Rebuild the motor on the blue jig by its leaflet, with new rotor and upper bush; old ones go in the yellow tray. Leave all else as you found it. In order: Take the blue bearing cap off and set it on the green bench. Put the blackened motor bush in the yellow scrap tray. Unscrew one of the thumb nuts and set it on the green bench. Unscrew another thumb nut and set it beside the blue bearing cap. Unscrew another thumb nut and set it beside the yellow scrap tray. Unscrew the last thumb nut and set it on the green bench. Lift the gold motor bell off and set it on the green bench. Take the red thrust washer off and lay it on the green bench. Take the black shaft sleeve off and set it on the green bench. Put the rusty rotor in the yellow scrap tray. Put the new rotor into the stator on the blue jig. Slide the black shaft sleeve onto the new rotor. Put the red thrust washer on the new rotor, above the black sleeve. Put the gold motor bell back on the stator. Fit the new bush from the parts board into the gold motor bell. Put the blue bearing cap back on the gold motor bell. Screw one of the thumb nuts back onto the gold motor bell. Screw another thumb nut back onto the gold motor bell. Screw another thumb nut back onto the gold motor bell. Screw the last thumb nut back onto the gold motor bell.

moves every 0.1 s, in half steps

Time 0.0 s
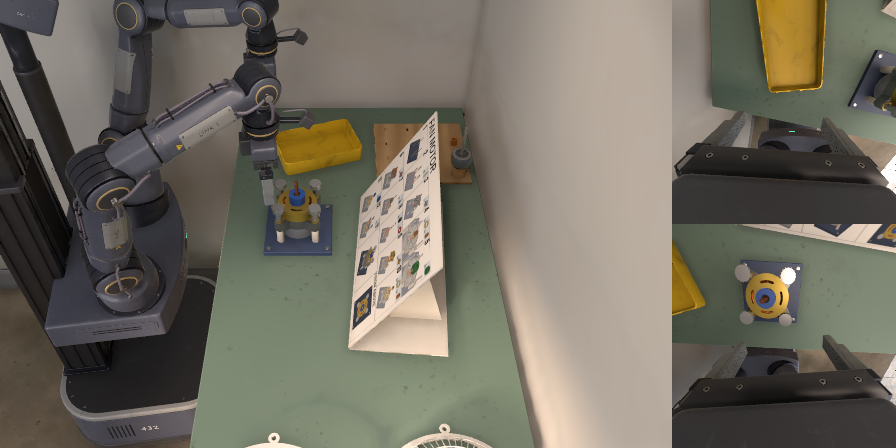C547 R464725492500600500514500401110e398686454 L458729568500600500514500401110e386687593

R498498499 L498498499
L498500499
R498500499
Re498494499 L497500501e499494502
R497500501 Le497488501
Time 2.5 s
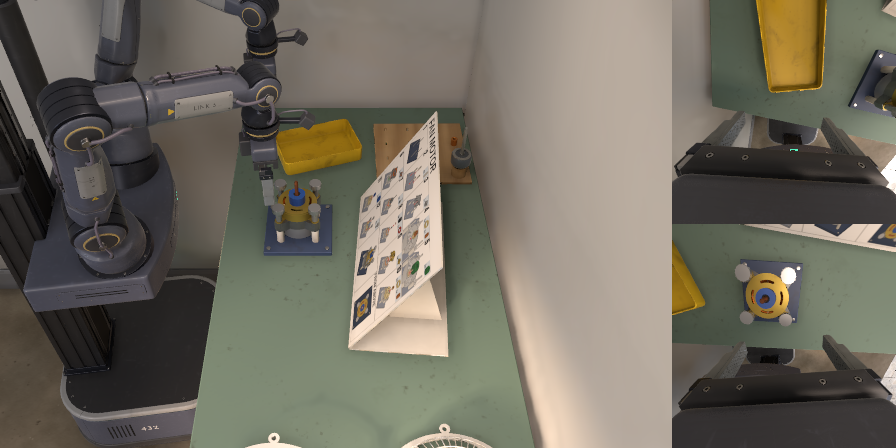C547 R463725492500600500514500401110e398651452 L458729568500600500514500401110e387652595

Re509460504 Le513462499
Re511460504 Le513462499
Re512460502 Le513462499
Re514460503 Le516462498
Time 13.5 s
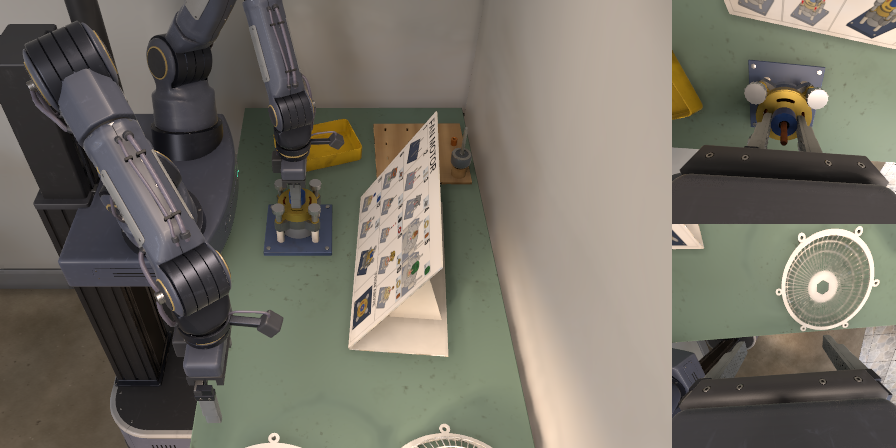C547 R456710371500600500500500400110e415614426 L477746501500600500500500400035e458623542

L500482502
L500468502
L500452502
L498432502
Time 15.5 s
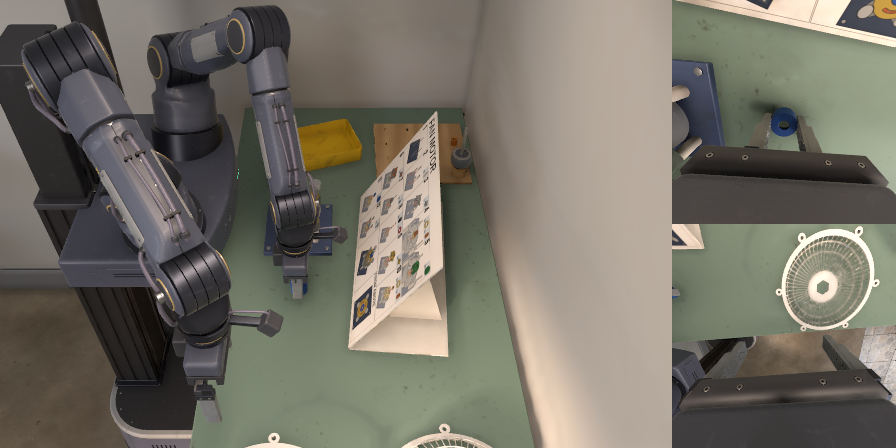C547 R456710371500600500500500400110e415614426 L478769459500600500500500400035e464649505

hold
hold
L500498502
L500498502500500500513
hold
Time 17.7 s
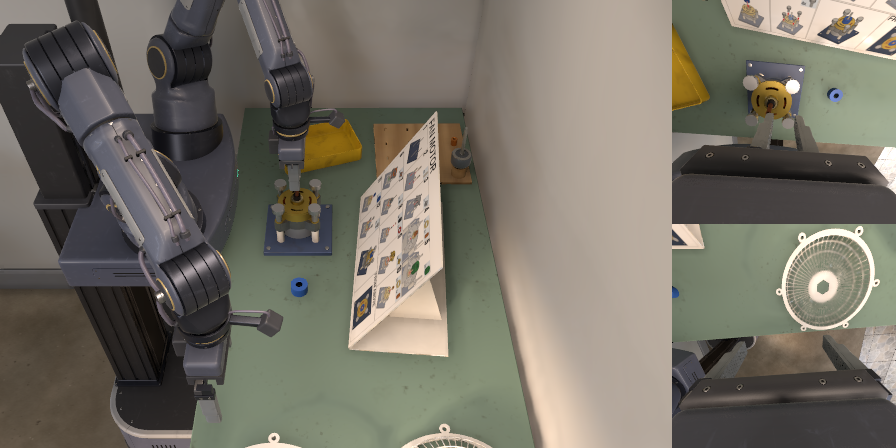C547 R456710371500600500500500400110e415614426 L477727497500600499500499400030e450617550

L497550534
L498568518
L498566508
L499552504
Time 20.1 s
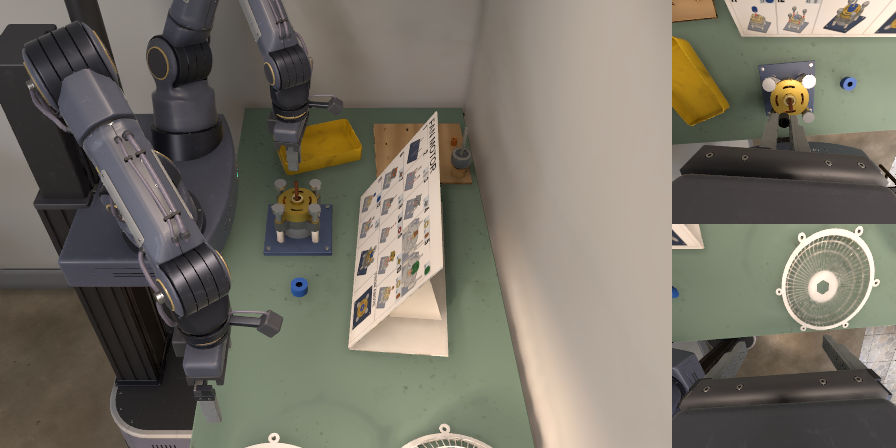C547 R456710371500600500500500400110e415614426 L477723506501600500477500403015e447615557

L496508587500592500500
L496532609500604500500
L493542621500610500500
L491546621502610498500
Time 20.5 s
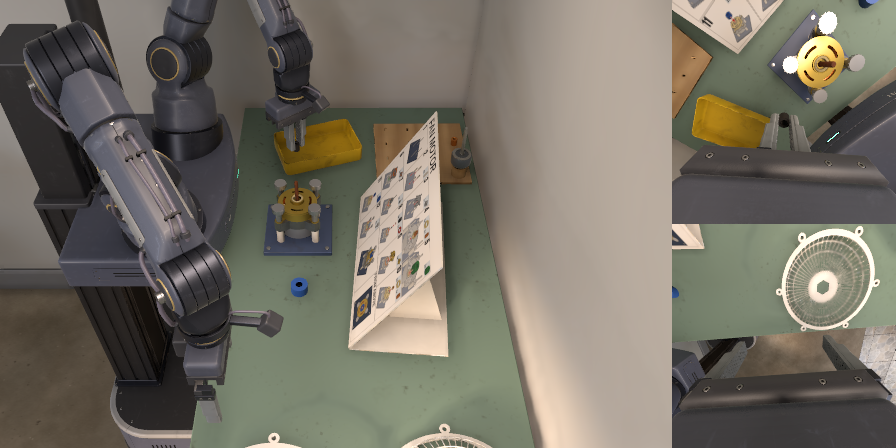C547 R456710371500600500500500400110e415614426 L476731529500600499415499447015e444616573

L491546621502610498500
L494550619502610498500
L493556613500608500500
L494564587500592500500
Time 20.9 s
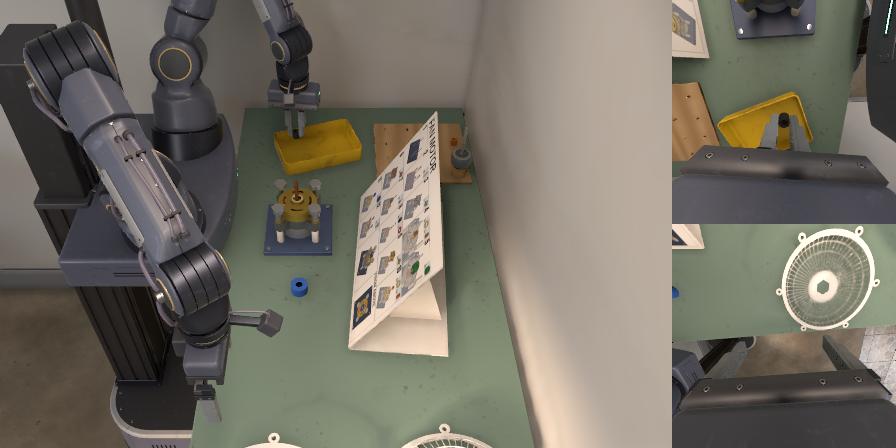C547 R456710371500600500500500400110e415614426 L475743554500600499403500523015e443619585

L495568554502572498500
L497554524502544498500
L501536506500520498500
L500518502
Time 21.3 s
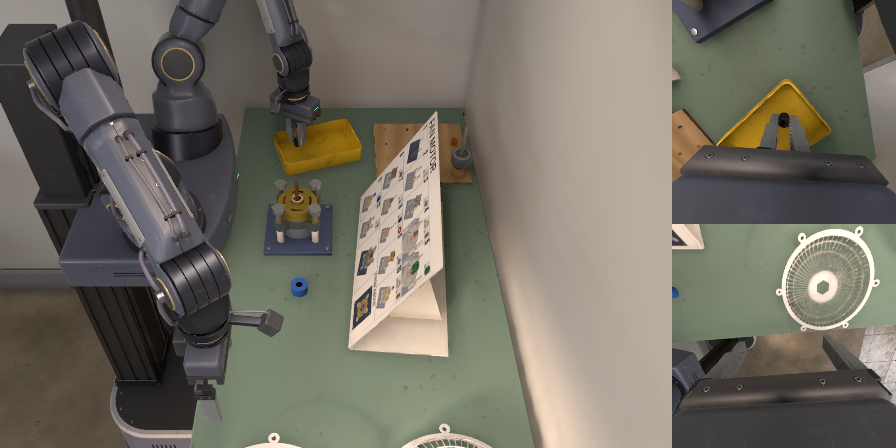C547 R456710371500600500500500400110e415614426 L475753558500600500413500549015e453625587

hold
L498498500500500500500
L498498500
hold
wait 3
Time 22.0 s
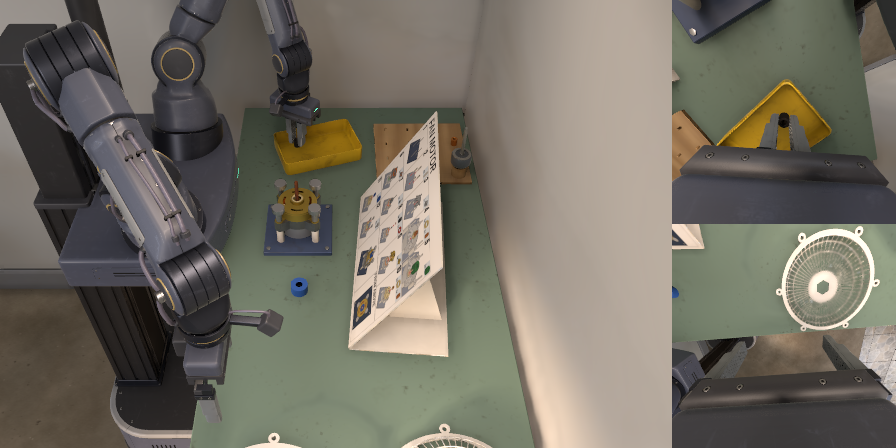C547 R456710371500600500500500400110e415614426 L474753558500600500413500549015e453625587

L498518500
L498538498
L500554498
L500560500e568538467
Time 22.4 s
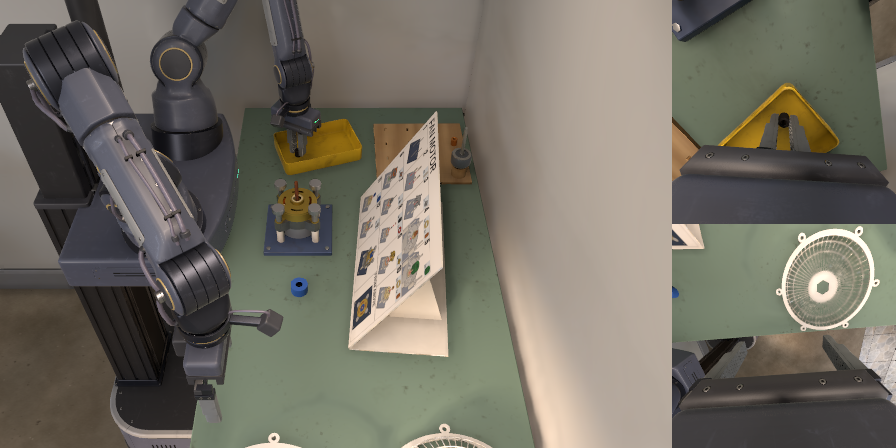C547 R456710371500600500500500400110e415614426 L475763558500600500413500549015e462629584

L498546500e551532472
L498526502
L498510502
R498498502
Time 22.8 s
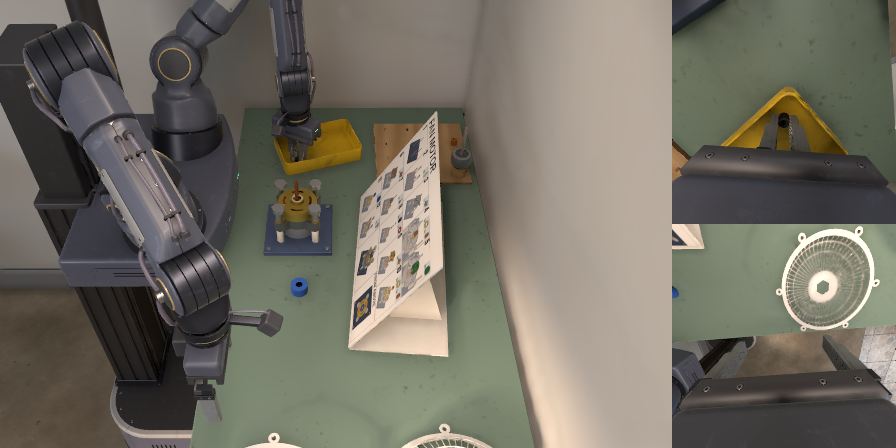C547 R456710371500600500500500400110e415614426 L475768558500600500413500549015e469634579

hold
hold
L498500502500500500515
hold
hold
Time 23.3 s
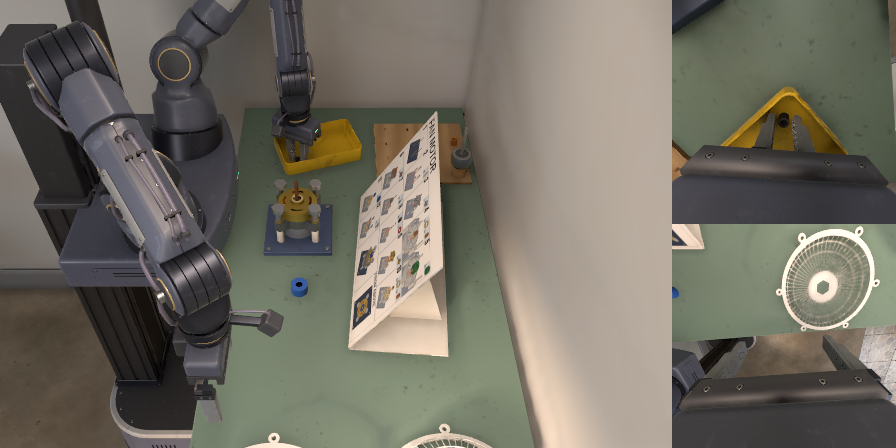C547 R456710371500600500500500400110e415614426 L474768558500600500413500549029e470634579

hold
hold
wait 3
L500484502500504500500
L500464500500512500500
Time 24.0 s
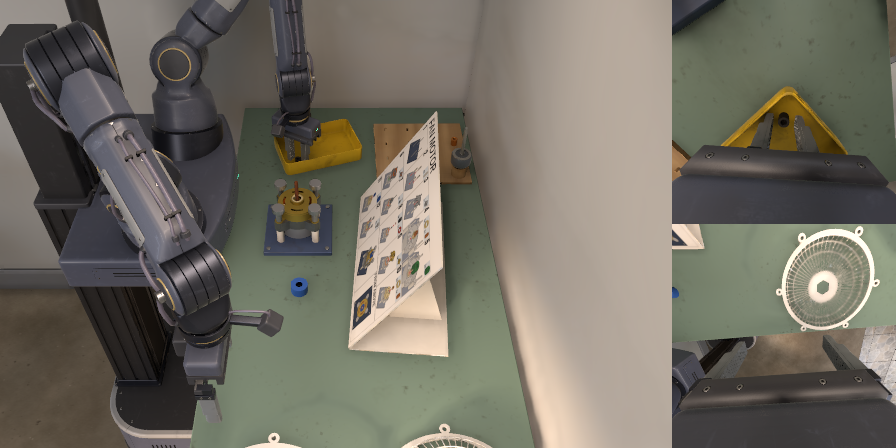C547 R456710371500600500500500400110e415614426 L475767558500600500413500550030e468633580

L500434492500534500500
L502414480500558500505
L510414451500584500500
L519428420500602500500
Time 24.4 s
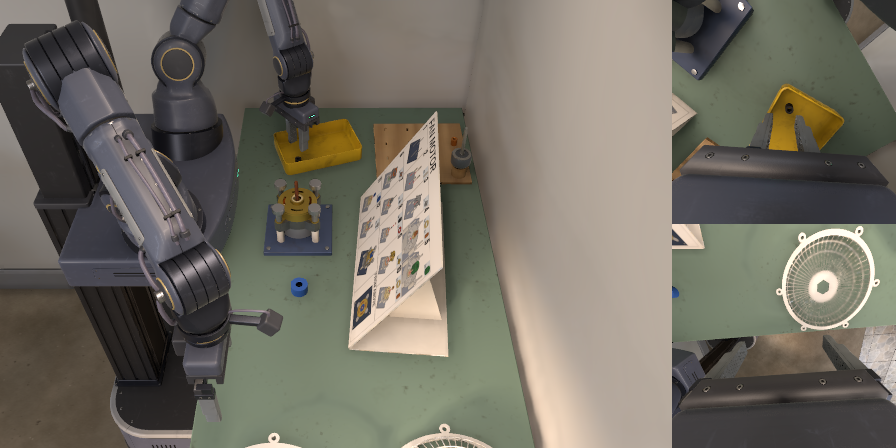C547 R456710371500600500500500400110e415614426 L476750553500600500440500580035e454625587

L525442397500610500500
L530450384500612500500
L528456383500610500500
L527458387500610502500
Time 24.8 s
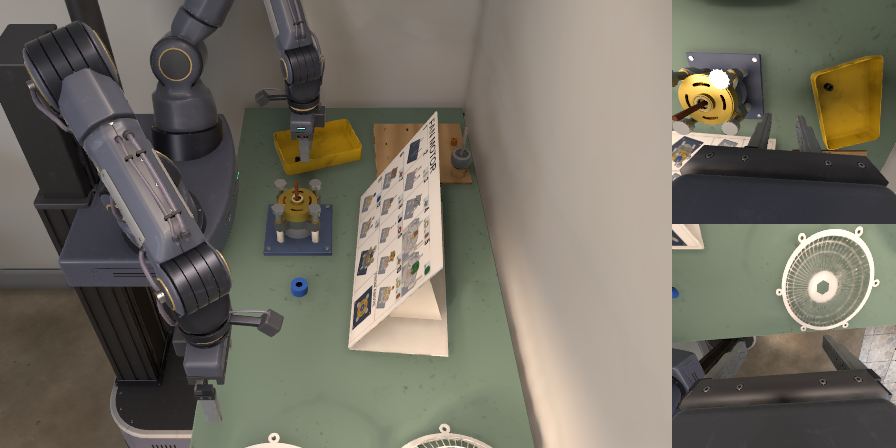C547 R456710371500600500500500400110e415614426 L482739529500600501517499598035e460628582

L522474402498608502500
L518496424498600500500
L512524449498580498500
L506546473498556500500
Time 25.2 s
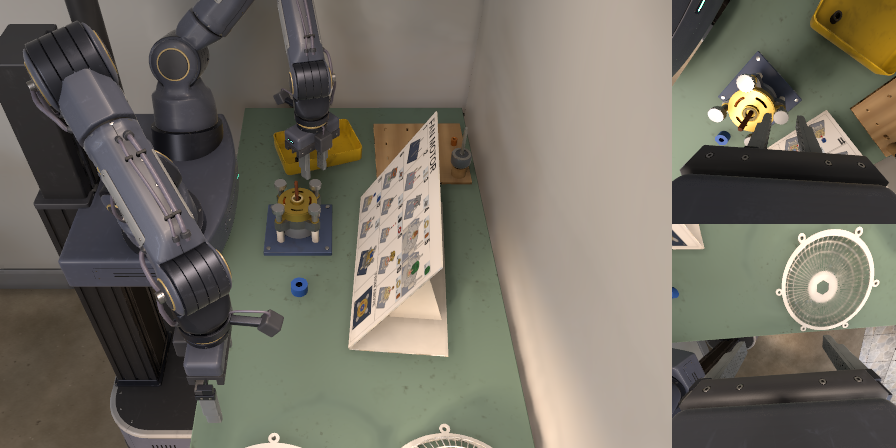C547 R456710371500600500500500400110e415614426 L486738512500600500578500563035e473636576

L500546490498530500500
L498532500500510500500
L498516502
hold
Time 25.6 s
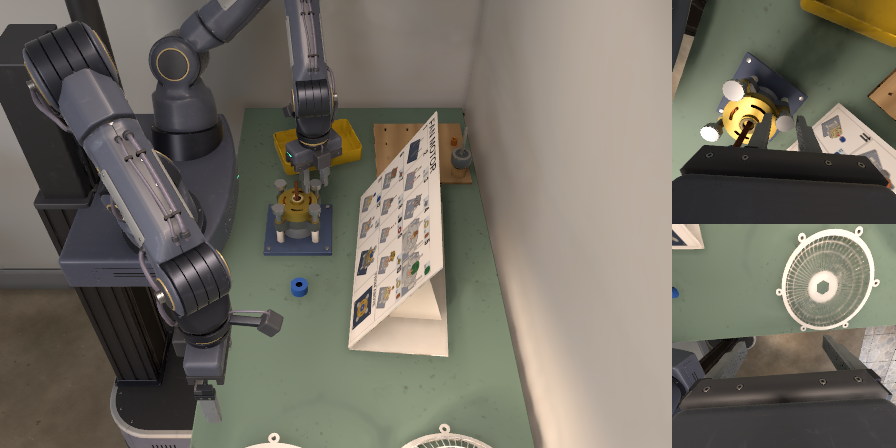C547 R456710371500600500500500400110e415614426 L487746510500600500586500551035e478641573

hold
L497498504500500498465
hold
hold
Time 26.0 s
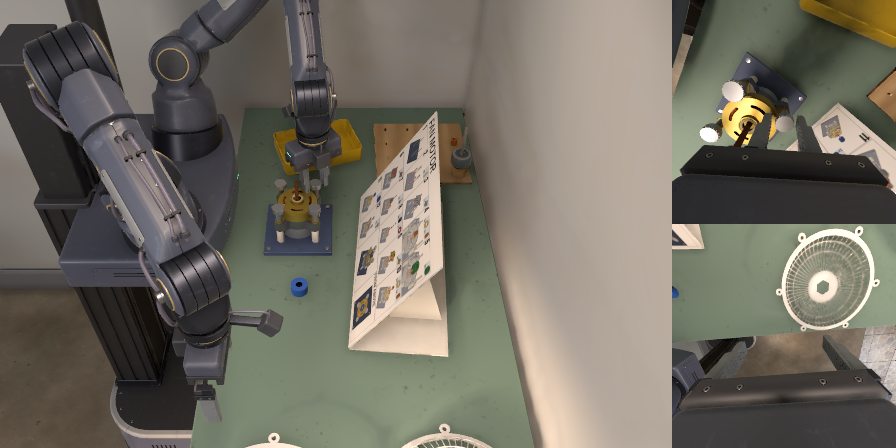C547 R456710371500600500500500400110e415614426 L487746511500600500586499551028e478640573

hold
hold
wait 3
L498500502498464502500
L498500502498426502500
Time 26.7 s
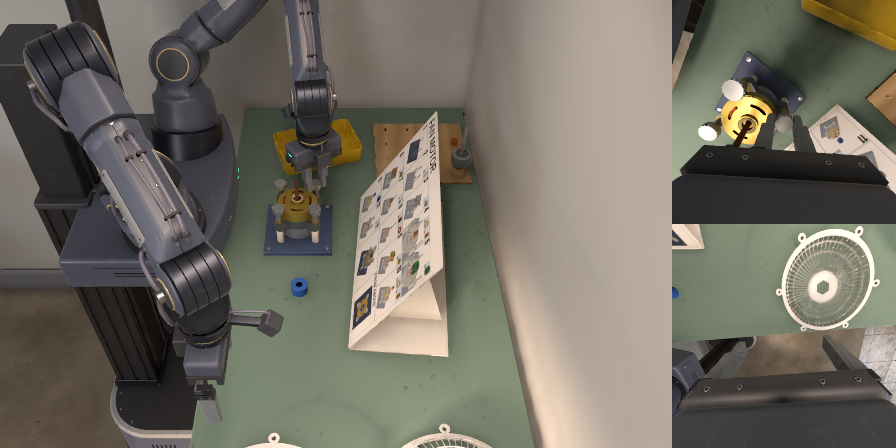C547 R456710371500600500500500400110e415614426 L487746511500600500581500559024e477640573

L498500502500400500500
L498500502500390500500
L498500502500382500500
L498500502500380500500
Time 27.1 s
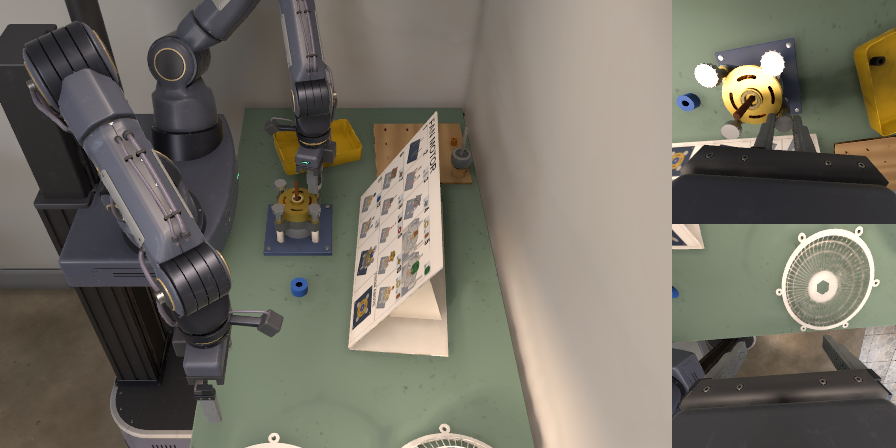C547 R456710371500600500500500400110e415614426 L487746511500600500514500599024e474635568

L498500502500378500500
L498500502500380500500
L498500502500378500500
L498500502500380500500
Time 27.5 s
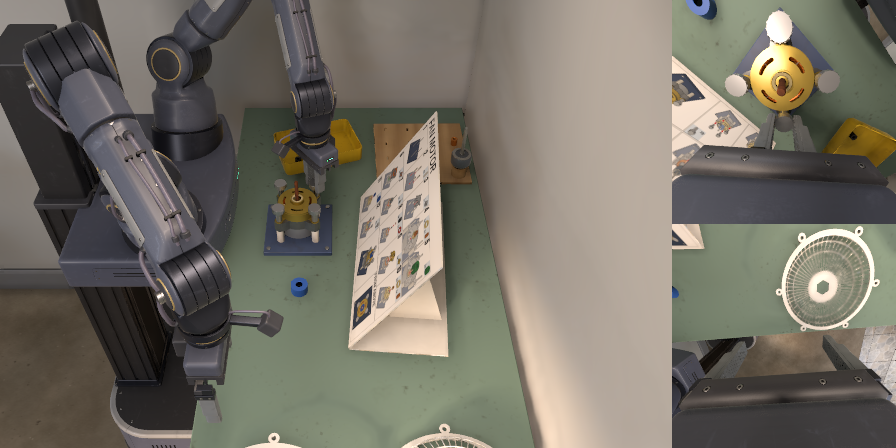C547 R456710371500600500500500400110e415614426 L487745511500600500431500572024e469629561

L498500502500380500500
L498500502500382500500
L498500502500384500500
L498500502500382500500
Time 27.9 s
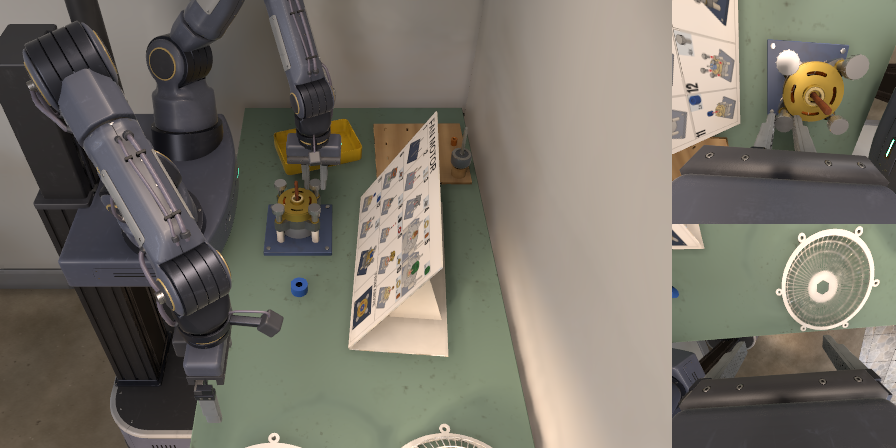C547 R456710371500600500500500400110e415614426 L487745511500600500400500492024e464625554

L498500502500378500500
L498500502500378500500
L498500502500380500500
L498500502500380500500
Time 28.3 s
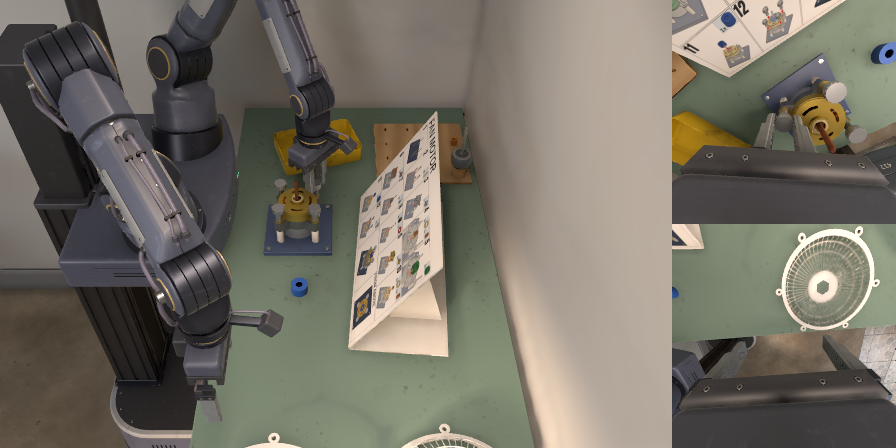C547 R456710371500600500500500400110e415614426 L487745511500600500446500416024e459622546

L498500502500382500500
L498500502500378500500
L498500502500380500500
L498500502500382500500
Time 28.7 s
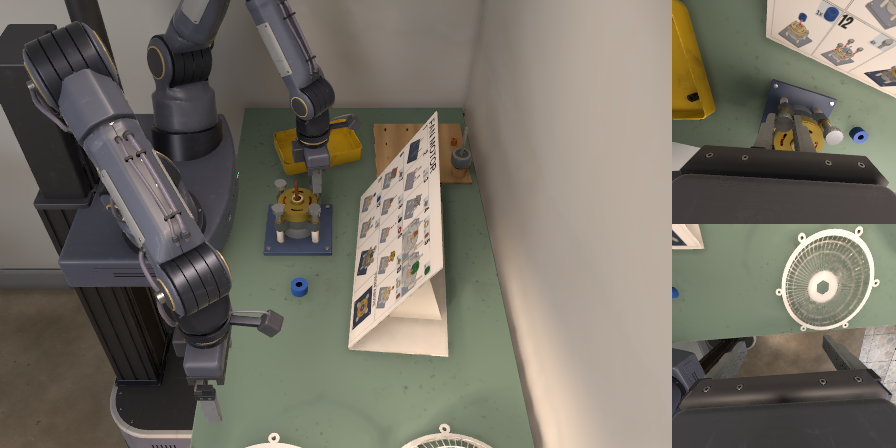C547 R456710371500600500500500400110e415614426 L487745511500600500532500405024e453621537

L498500502500384500500
L498500502500382500500
L498500502500378500500
L498500502500382500500
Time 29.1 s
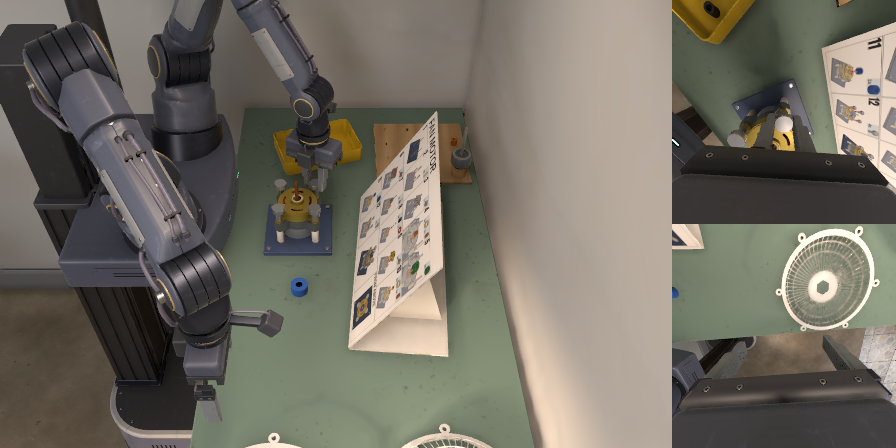C547 R456710371500600500500500400110e415614426 L487745511500600500593500464024e447621528

L498500502500380500500
L498500502500384500500
L498500502500382500500
L498500502500386500510
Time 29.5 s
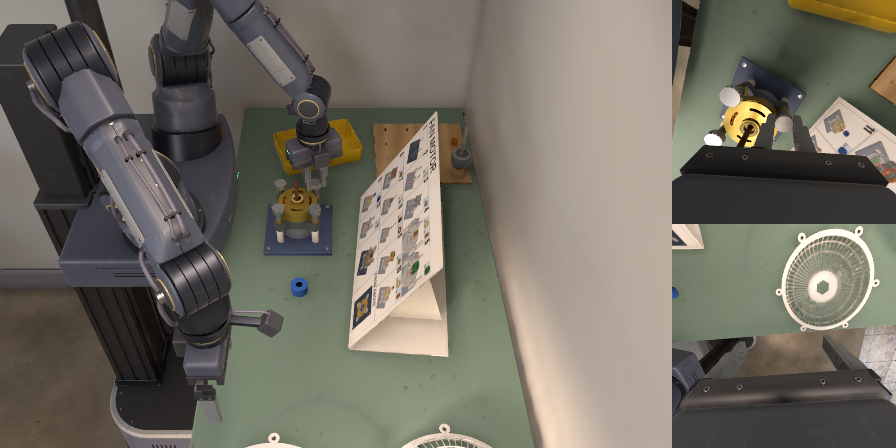C547 R456710371500600500500500400110e415614426 L487745511500600500586500551024e441623518

L498500502500420500509
L498500502500456500500
L498500502500482500500
hold
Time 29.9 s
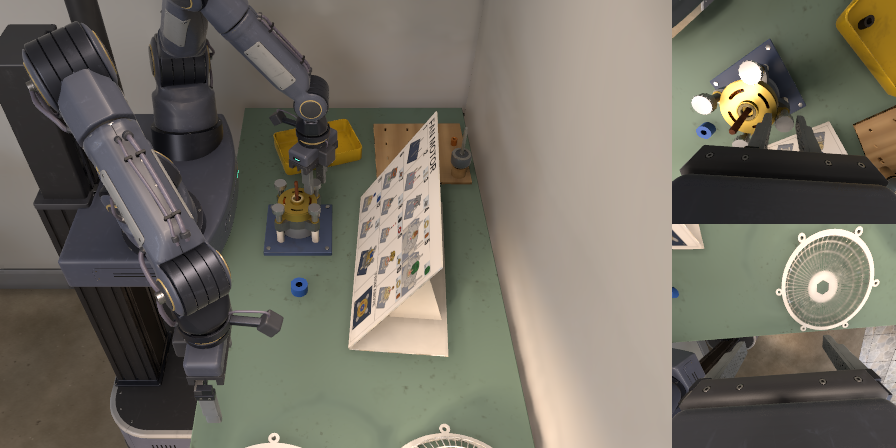C547 R456710371500600500500500400110e415614426 L487745511500600500558500581033e438625512

L500498502500500500500
hold
hold
L497500504
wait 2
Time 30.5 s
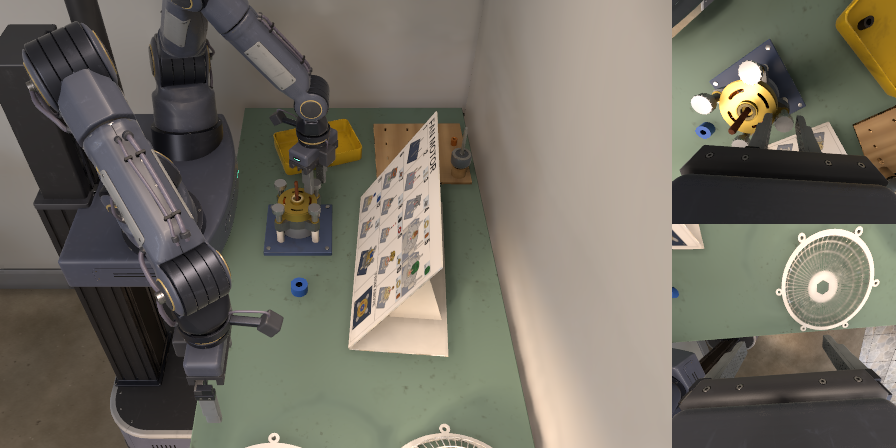C547 R456710371500600500500500400110e415614426 L487745511500600500558500581033e438625512

hold
L498498502500536500500
L498500502500572500500
L500500502500596500500
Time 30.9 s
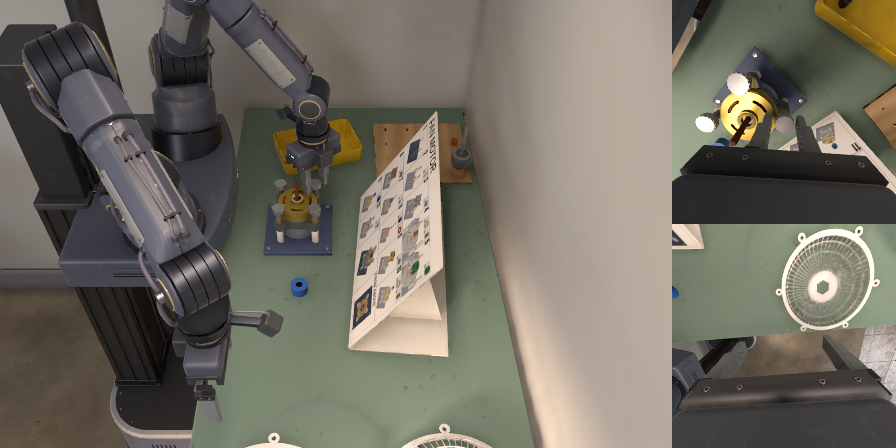C547 R456710371500600500500500400110e415614426 L487746511500600500583500557033e440624516

L500498502500612500500e531484549
L498498502500618500500
L498498502500620500500
L498500502500620500500
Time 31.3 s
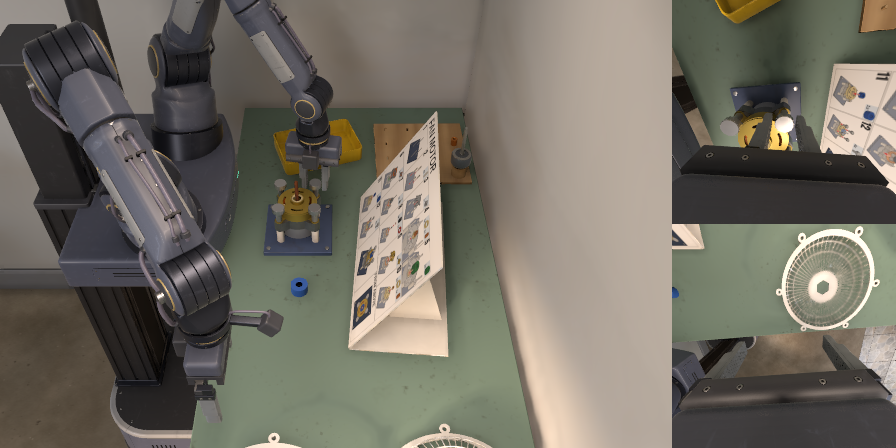C547 R456710371500600500500500400110e415614426 L487745511500600500596500473033e446621526

L500498502498618500500
L498498502500620500500
L498500502500620500500
L498500502500620500500
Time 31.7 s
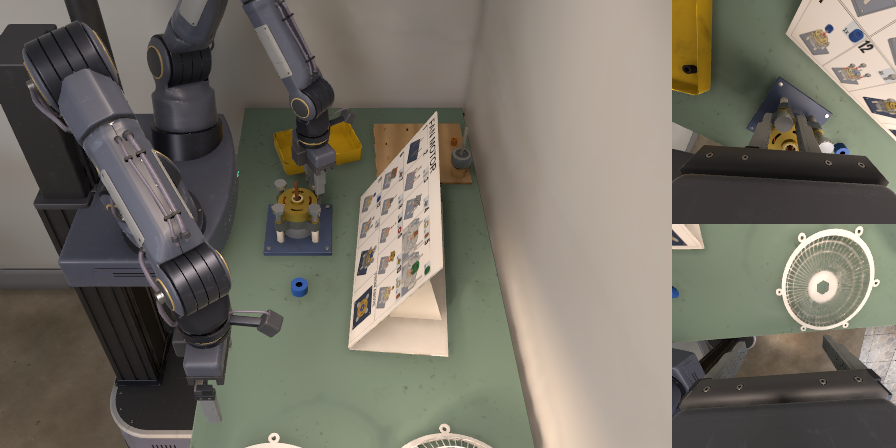C547 R456710371500600500500500400110e415614426 L487745511500600500537500407033e452621535

L498498502500620500500
L498498502500618500500
L500498502500618500500
L500500502500616500500
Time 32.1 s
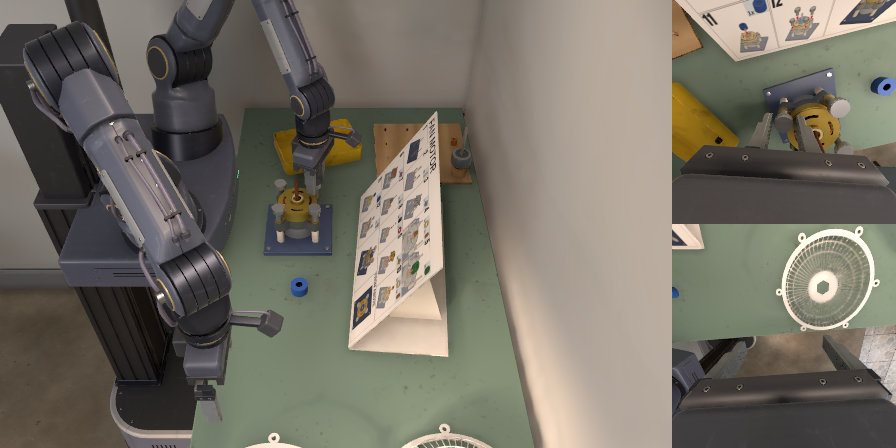C547 R456710371500600500500500400110e415614426 L487745511500600500451500413033e458622544

L497500504500620500500
L497500504500618500500
L498498502500618500500
L498498502500618500500
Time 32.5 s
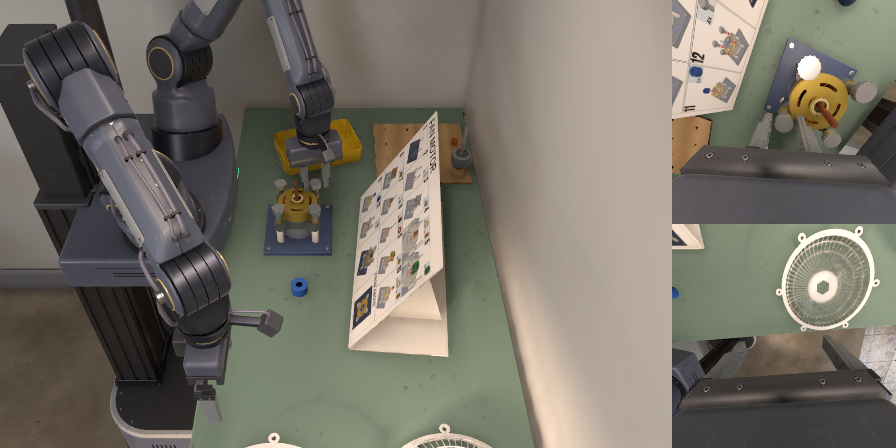C547 R456710371500600500500500400110e415614426 L487745511500600500402500483033e463625552

L498500502500620500500
L498500502500620500500
L498500502500620500500
L498498502500618500500
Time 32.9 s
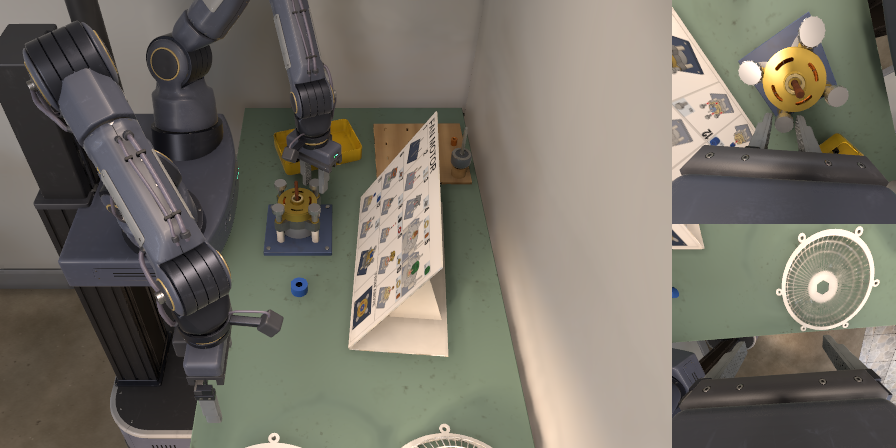C547 R456710371500600500500500400110e415614426 L487745511500600500425500566033e468629560

L498498502500618500500
L498500502500620500500
L498500502498622500500
L500500502498622500500
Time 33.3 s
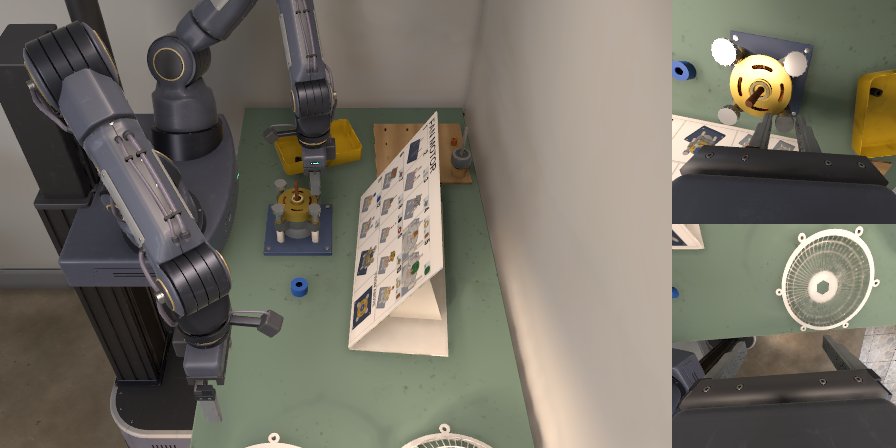C547 R456710371500600500500500400110e415614426 L487745511500600500506500600033e473634567

L499498504500620500500
L498500502500618500500
L498500502500612500467
L498500502500580500500
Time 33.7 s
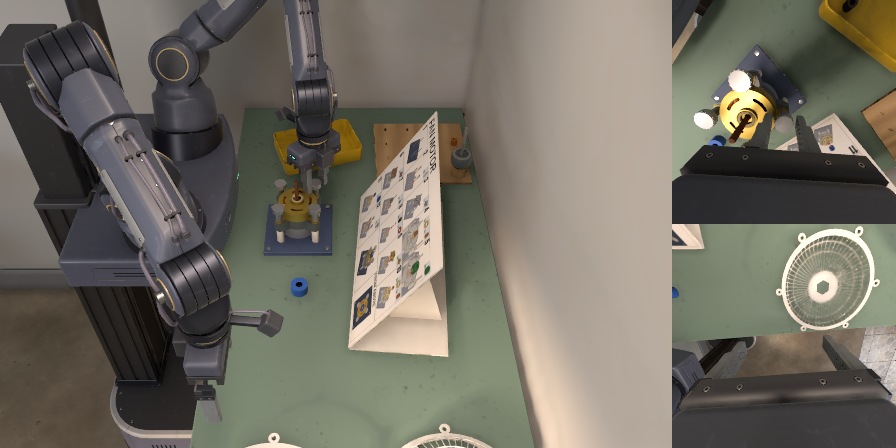C547 R456710371500600500500500400110e415614426 L487745511500600500578500562033e477639572

L498498502500544500500
L498498502500520500500
hold
hold
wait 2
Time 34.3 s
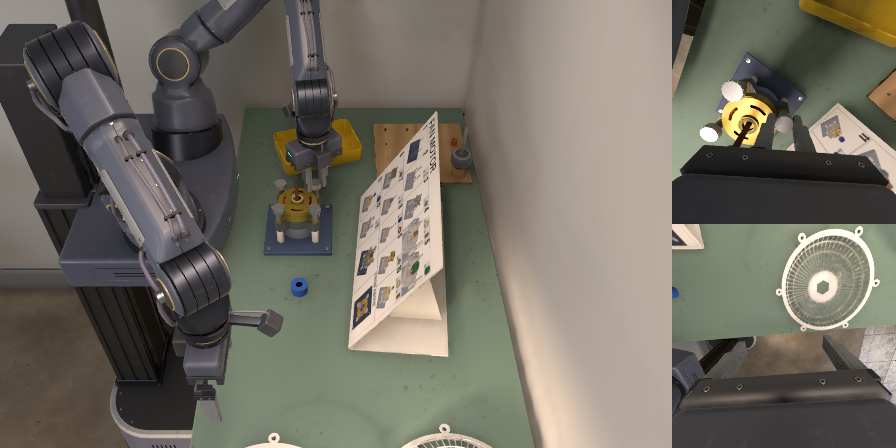C547 R456710371500600500500500400110e415614426 L487745511500600500586500551024e478641574

L498498502500464500500
L498498502500426500500
L498498502500400500500
L498498502500388500500
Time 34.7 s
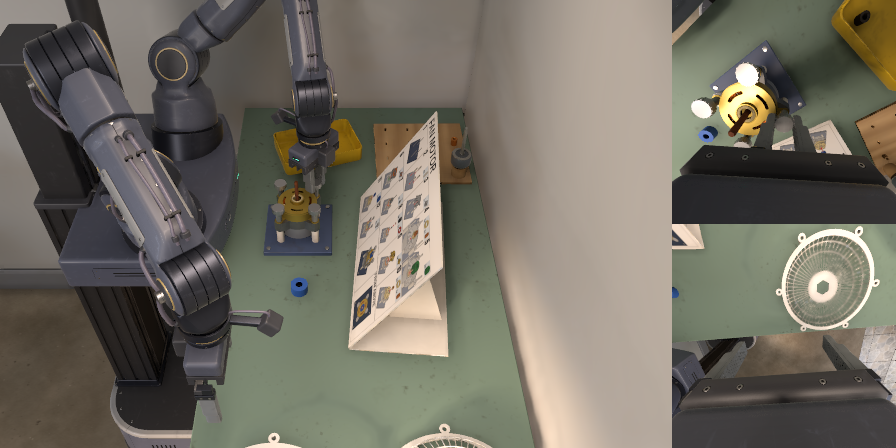C547 R456710371500600500500500400110e415614426 L487745511500600500554500584024e476637571

L498498502500384500500
L498498502500380500500
L498498502500380500500
L498498502500378500500
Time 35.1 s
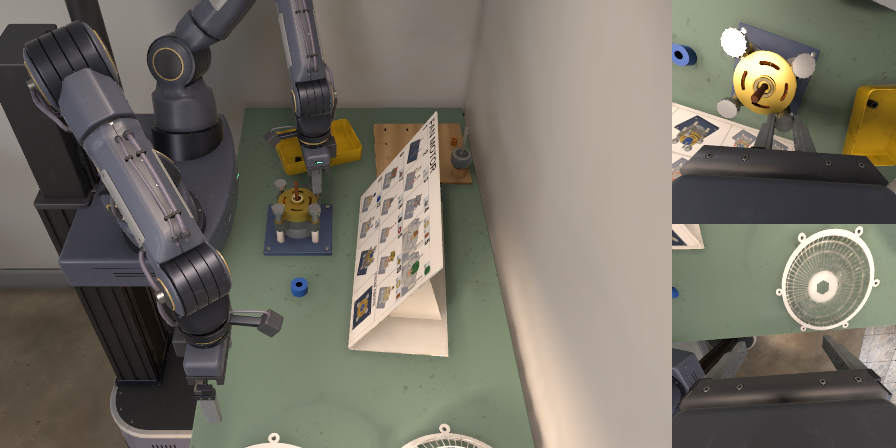C547 R456710371500600500500500400110e415614426 L487745511500600500469500595024e471632565

L498498502500380500500
L498498502500382500500
L498498502500380500500
L498498502500380500500
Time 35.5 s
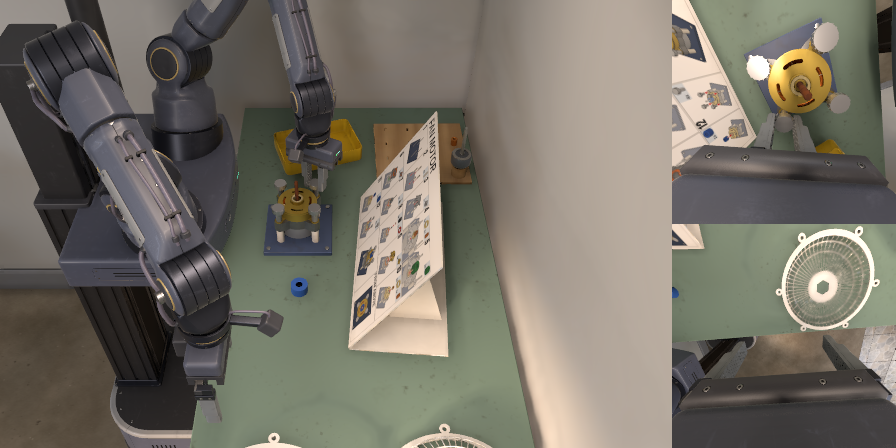C547 R456710371500600500500500400110e415614426 L487745511500600500406500535024e467627558

L498498502500380500500
L498498502500380500500
L498498502500380500500
L498498502500382500500
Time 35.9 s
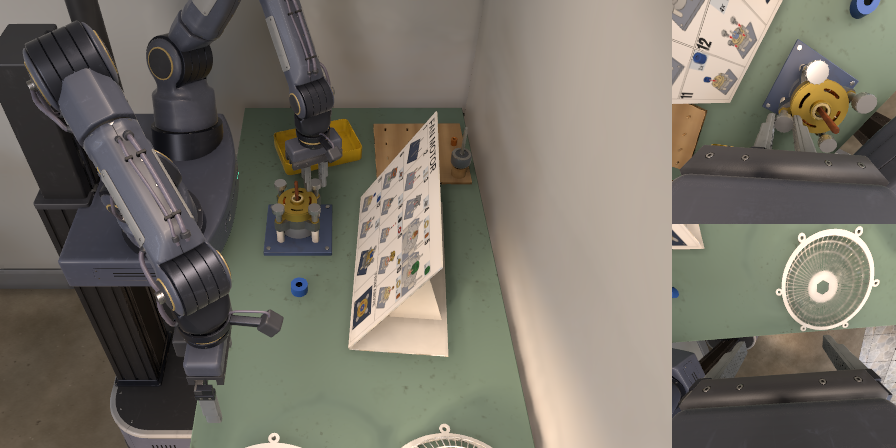C547 R456710371500600500500500400110e415614426 L487745511500600500414500449024e461624550

L498498502500380500500
L498498502500380500500
L498498502500380500500
L498498502500382500500
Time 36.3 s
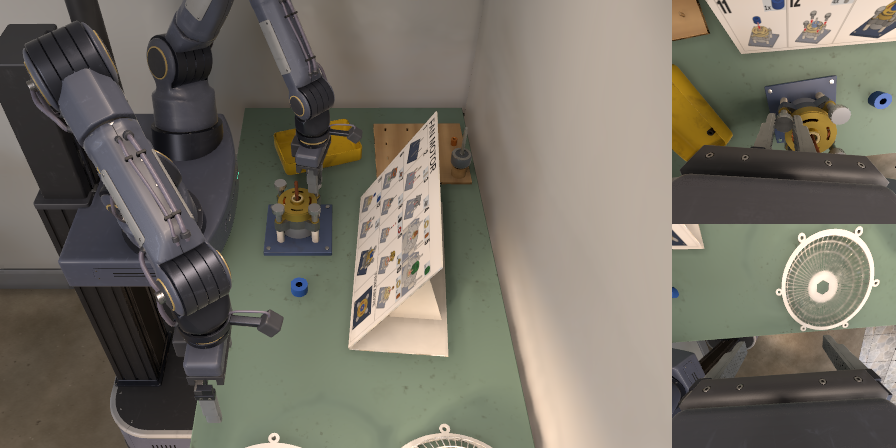C547 R456710371500600500500500400110e415614426 L487745511500600500487500401024e456621542

L498498502498380500500
L498498502498380500500
L498498502500382500500
L498498502500380500500
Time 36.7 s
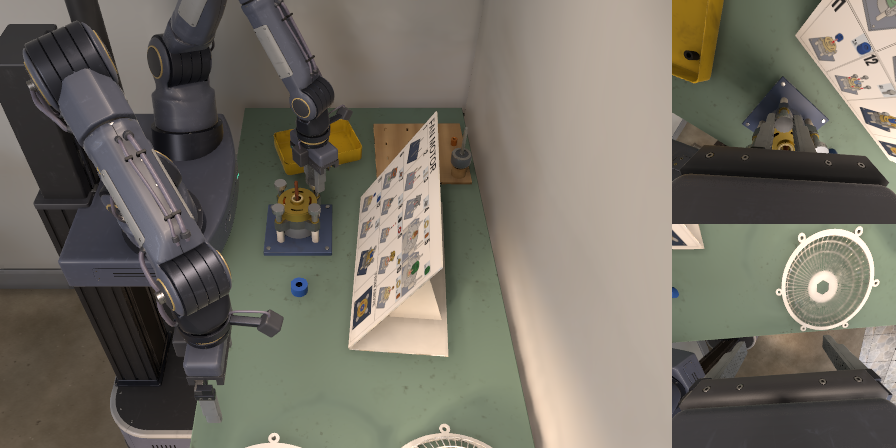C547 R456710371500600500500500400110e415614426 L487745511500600500569500427024e450621533

L498498502500380500500
L498498502500384500500
L498498502500382500500
L498498502500382500500e474508458
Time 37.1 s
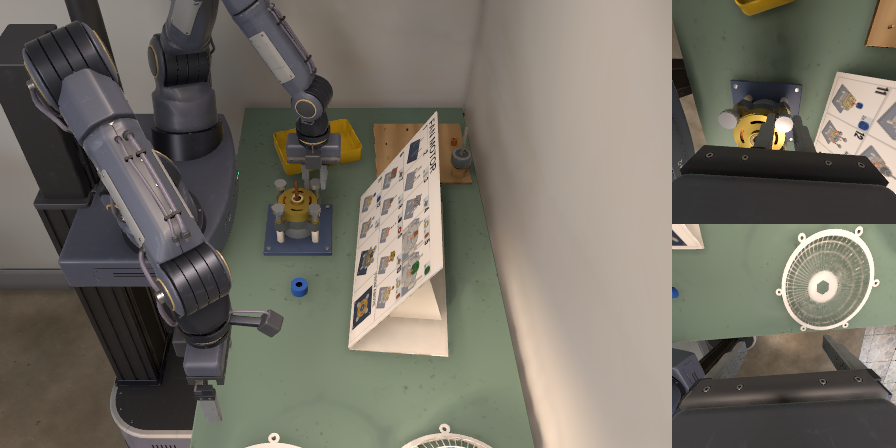C547 R456710371500600500500500400110e415614426 L487745511500600500600500509024e444622523

L498498502500380500500
L498498502500388500510
L498498502500418500509
L498498502500454500500
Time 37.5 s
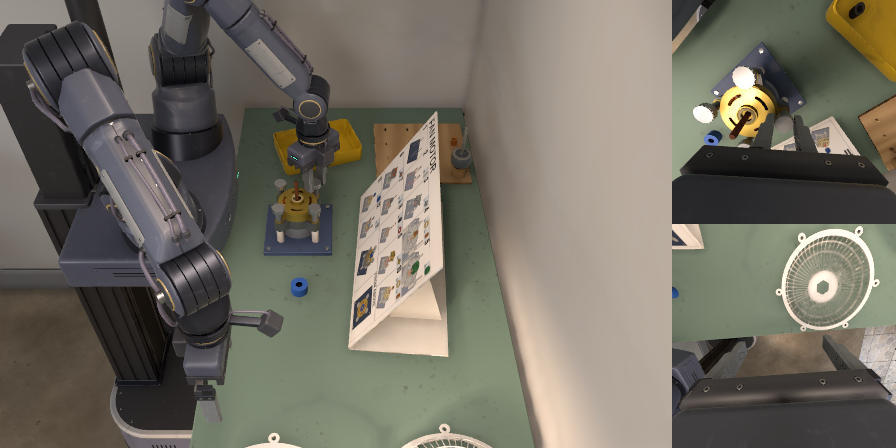C547 R456710371500600500500500400110e415614426 L487745511500600500564500577034e439624514

L500500502500482500500
hold
hold
hold
hold
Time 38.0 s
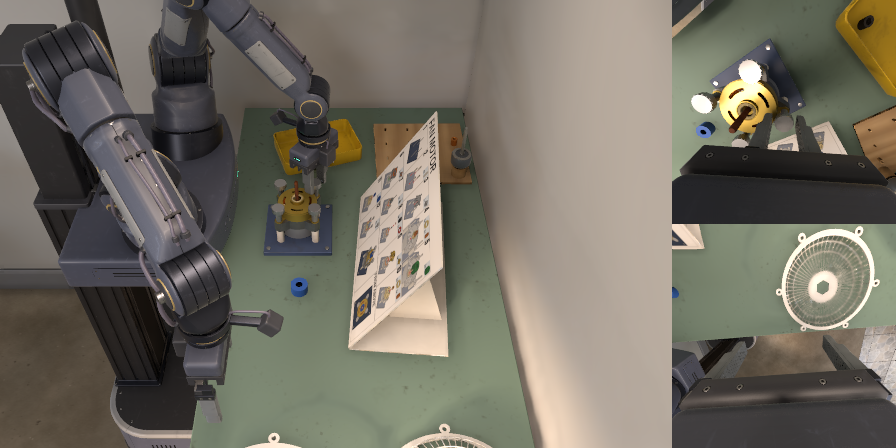C547 R456710371500600500500500400110e415614426 L487745511500600500558500581033e439625513

hold
L497498504500534500500
L497498504500572500500
L498498502500598500500
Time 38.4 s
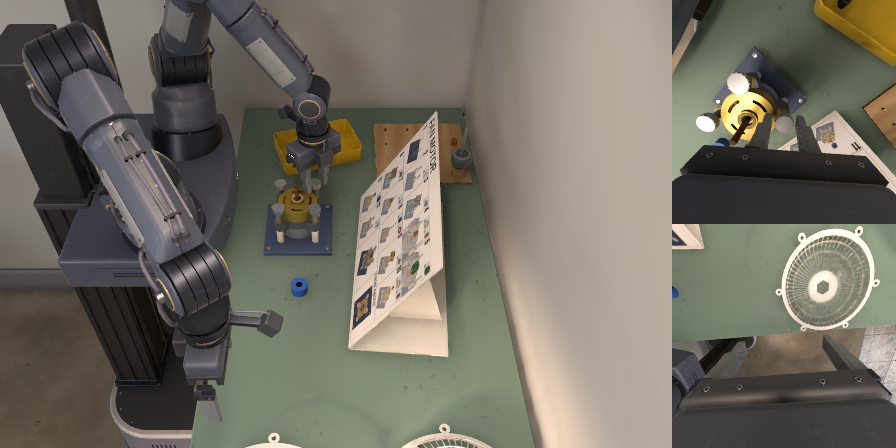C547 R456710371500600500500500400110e415614426 L487745511500600500583500556033e440623517

L498500502500610500500
L500500502500616500500
L500498502498618500500
L498498502498620500500
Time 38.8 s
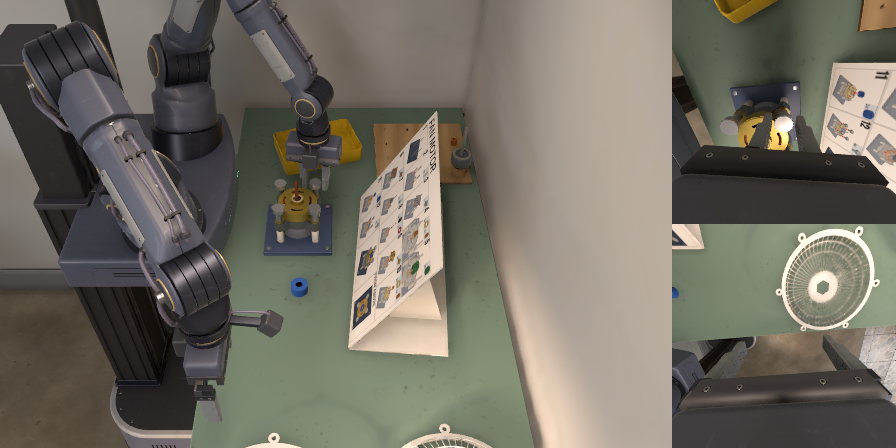C547 R456710371500600500500500400110e415614426 L487745511500600500596500471033e446621526

L498498502500618500500
L498498502500618500500
L498500502500618500500
L498500502500618500500
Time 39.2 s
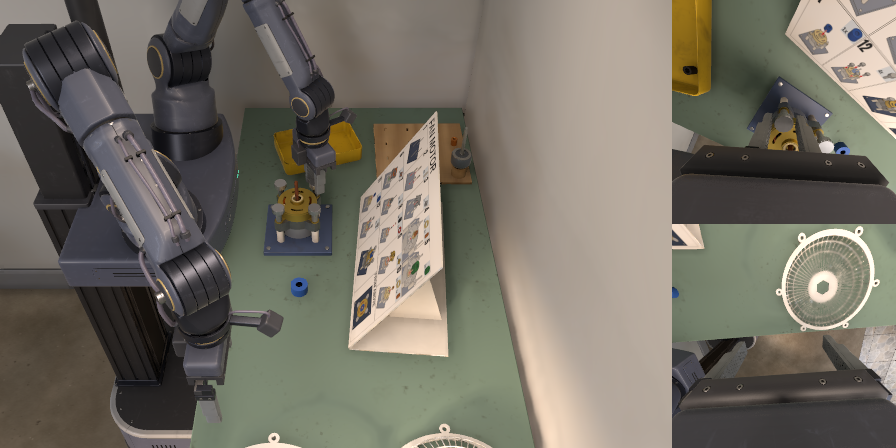C547 R456710371500600500500500400110e415614426 L487745511500600500538500408033e452621536

L498498502500618500500
L500498502500620500500
L500500502500620500500
L498500502500620500500
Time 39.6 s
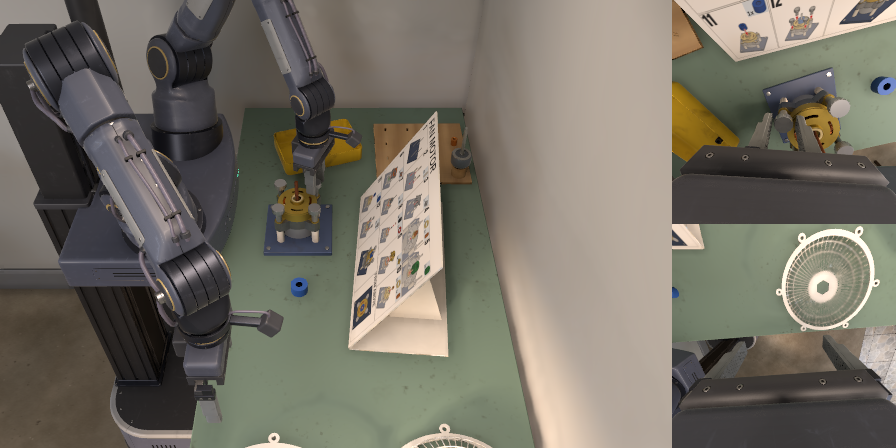C547 R456710371500600500500500400110e415614426 L487745511500600500452500412033e458622544

L497498504500618500500
L497498504500620500500
L498500502500620500500
L498500502498618500500
